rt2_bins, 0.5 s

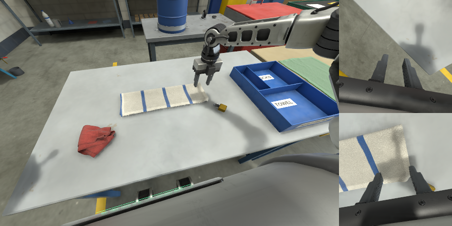R 512 -285 83, 0 0 -100, -3 -100 0, 55. L 351 454 149, 18 17 -97, -86 -45 -24, 31. Base. Head -14 54. Camera 111 -18 453, 57 -14 -81, -24 -97 0

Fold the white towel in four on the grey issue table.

0 136 123 100 137 129 127 128 128 128 128 128 128 128 184 128 128 128 128 128
